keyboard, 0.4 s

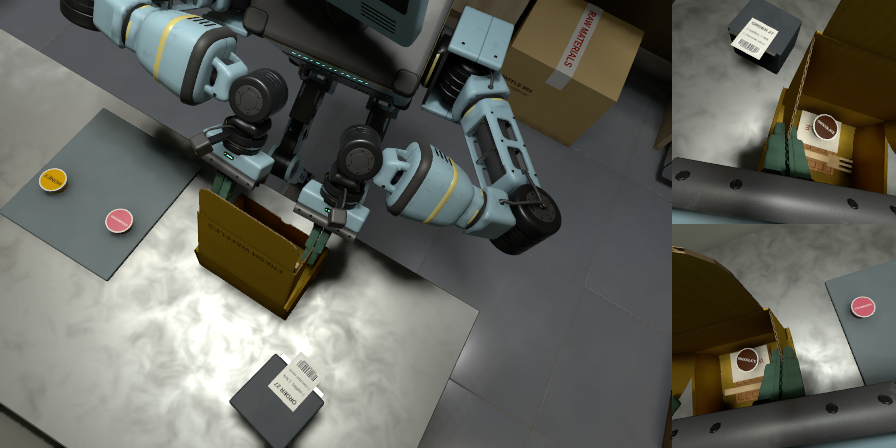R -104 770 356, -32 82 -48, -83 0 56, 1. L 58 802 282, -29 79 -54, -89 -2 45, 1. Base. Camera 1752, 12 91 39, 99 -13 0

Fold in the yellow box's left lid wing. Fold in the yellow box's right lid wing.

R> d11 f23 w21 k14 q1 j9 x1 L> d9 f28 w11 k15 e1 j8 z2
